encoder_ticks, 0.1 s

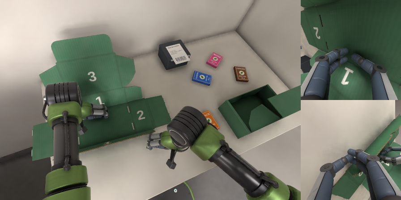R joints -32 -12 104 -2 -98 -34, 358 5 44, 21 53 -82, 35 74 57, 0, tips 0 -2 143, 12 1 145, -12 1 145. L joints 0 8 79 -9 -80 -89, 532 167 20, 10 -52 -85, 7 86 -51, 8, tips 0 10 143, 12 -15 147, -12 -15 147. Torso joints 707. Base. Camera 245 84 636, 44 -19 -88, -28 -96 6
1681,1915,3228,2028,938,1665,0,0,-2,143,12,1,145,-12,1,145,2052,2134,2950,1948,1136,1033,8,0,10,143,12,-15,147,-12,-15,147,707,0,0,2048

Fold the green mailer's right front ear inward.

1740,1922,3207,2022,981,1476,0,0,1,141,12,-2,144,-12,-2,144,2051,2134,2924,1946,1152,1036,46,0,48,150,12,-15,147,-12,-15,147,705,0,0,2048
